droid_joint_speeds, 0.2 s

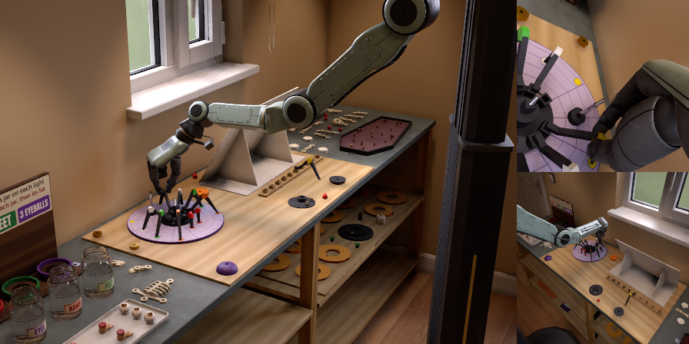R joints 23 38 47 31 -58 -65, 763 -189 87, 9 -10 -99, 87 49 3, 0, tips 20 43 149, 23 68 151, 8 54 76, -14 52 67. Torso joints 723. Base. Camera 281 1857 979, 9 -92 -37, -100 -10 1

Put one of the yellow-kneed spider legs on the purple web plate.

[0.00, -0.01, 0.09, -0.02, -0.07, 0.05, 0.97, 0.001, -0.024, 0.001, -0.003, 0.026, 0.001, 0.000, 0.000, 0.000, 0.000, -0.003, 0.005, 0.000, 0.000, 0.000, 0.00]
